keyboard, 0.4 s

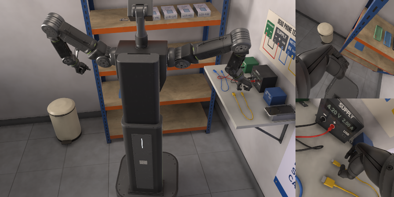R 562 994 1360, 0 100 0, 100 0 -6, 12, tips 14 22 91, 14 57 92, 5 37 62, -8 34 56, -18 33 51. L -425 913 1539, 80 57 17, 55 -60 -58, 0, tips 18 -37 68, 15 -40 105, 5 -37 63, -8 -33 56, -19 -32 50. Base. Camera 1026, -2 60 80, 100 4 0

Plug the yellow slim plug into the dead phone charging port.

R> f26
